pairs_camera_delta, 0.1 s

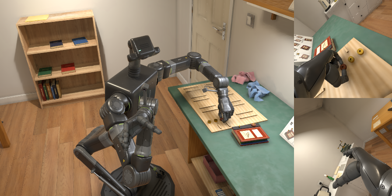R -16 127 888, 38 42 -82, -92 24 -30, 96, tips 15 -12 123, 21 106 124, 4 106 125, -13 107 122, -28 104 102. L 440 131 1578, 6 85 52, -13 -51 85, 9, tips 18 -29 106, 18 -63 108, 7 -44 70, -10 -40 62, -21 -40 56. Base. Camera 955, -6 -86 -51

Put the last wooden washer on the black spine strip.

R: position x=+0 y=+0 z=+0 rotation rx=+0.0 ry=+0.0 rz=+0.0 | L: position x=+0 y=-4 z=-2 grip=-9 thumb thumb_x=+0 thumb_y=-1 thumb_z=-1 index index_x=+1 index_y=+5 index_z=-2 middle middle_x=+0 middle_y=+0 middle_z=-3 ring ring_x=+0 ring_y=+0 ring_z=-3 little little_x=+0 little_y=+0 little_z=-2
